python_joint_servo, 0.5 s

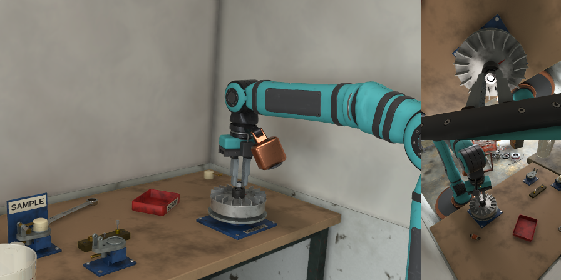R joints 29 -3 98 0 84 -163, 558 -278 121, 0 0 -100, -73 -69 0, 18. Camera 91 1046 559, 38 -90 -23, -92 -40 5
arm.servo_j([0.512, -0.048, 1.718, 0.005, 1.469, -2.842])
arm.gripper.move(0.018)

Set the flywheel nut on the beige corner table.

arm.servo_j([0.508, -0.045, 1.704, -0.002, 1.485, -2.911])
arm.gripper.move(0.000)
